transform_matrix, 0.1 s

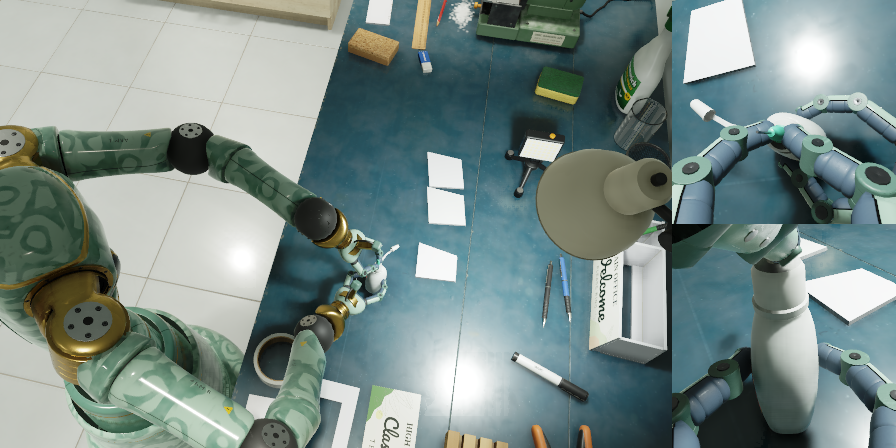R 492 -216 41, 92 28 -27, 29 -96 0, 23, tips 0 -17 96, 0 17 97. L 494 -215 93, 47 -38 -80, -81 -55 -21, 1, tips 0 4 94, 0 -8 96. Camera 200 -547 991, 27 42 -87, 84 -54 0
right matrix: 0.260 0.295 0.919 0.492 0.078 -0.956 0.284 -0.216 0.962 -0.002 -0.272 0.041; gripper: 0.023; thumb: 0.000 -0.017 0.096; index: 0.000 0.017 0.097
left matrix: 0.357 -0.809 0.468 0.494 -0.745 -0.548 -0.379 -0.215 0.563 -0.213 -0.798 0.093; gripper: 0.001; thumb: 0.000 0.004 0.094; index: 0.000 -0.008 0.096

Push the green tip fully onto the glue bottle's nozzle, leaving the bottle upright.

right matrix: 0.261 0.295 0.919 0.492 0.078 -0.956 0.284 -0.216 0.962 -0.002 -0.272 0.041; gripper: 0.008; thumb: 0.000 -0.004 0.091; index: 0.000 -0.003 0.088
left matrix: 0.415 -0.821 0.393 0.495 -0.707 -0.562 -0.429 -0.214 0.573 -0.100 -0.814 0.097; gripper: 0.000; thumb: 0.000 -0.008 0.088; index: 0.000 0.022 0.071
